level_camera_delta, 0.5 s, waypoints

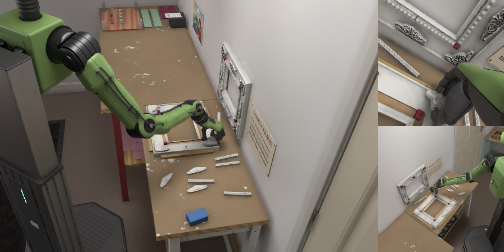R 143 1123 1261, -2 100 4, 99 1 13, 37, tips 15 20 124, 24 71 125, 6 73 125, -10 43 56. Base. Camera 1171, 2 64 77, 100 -3 0

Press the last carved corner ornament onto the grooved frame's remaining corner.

R499505499500499500485t502518496i499492498m500491497r500500500 B500500500
